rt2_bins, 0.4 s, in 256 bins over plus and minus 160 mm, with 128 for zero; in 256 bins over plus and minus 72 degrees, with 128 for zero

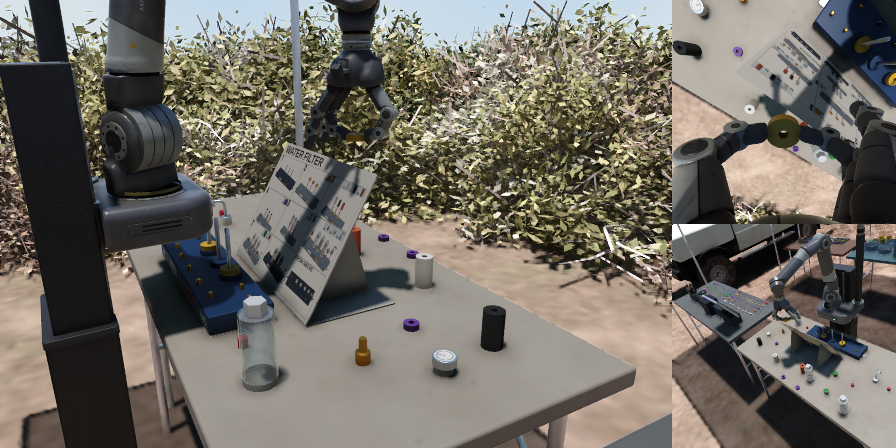R 464 -114 344, 0 0 -100, -54 84 1, 36, tips 0 -31 157, 30 94 176, 0 28 159, -30 96 176. Base. Camera -99 -1060 518, 45 84 -31, 88 -48 -2

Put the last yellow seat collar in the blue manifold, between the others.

0 128 128 128 127 128 129 219 128 128 128 128 128 128 128 128 128 128 128 128 63 122 148
